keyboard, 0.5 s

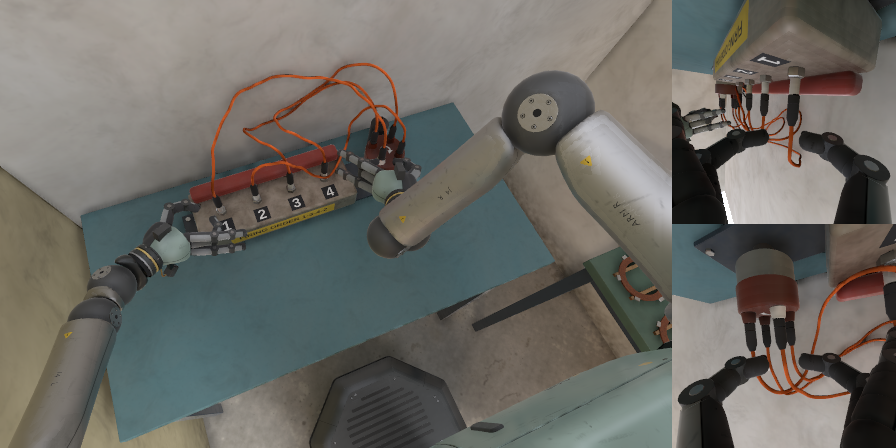R 149 753 494, -7 42 90, -100 -4 -6, 29, tips 0 -24 129, 23 102 129, 0 22 130, -23 100 131. L -232 780 369, 52 31 79, -83 0 55, 29, tips 0 24 129, 23 -102 129, 0 -23 130, -23 -102 130. Base. Camera 927, 5 91 41, 100 -5 0

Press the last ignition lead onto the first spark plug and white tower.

R> d11 r28 s32 k7 q7 l1 L> a9 r10 s34 e11
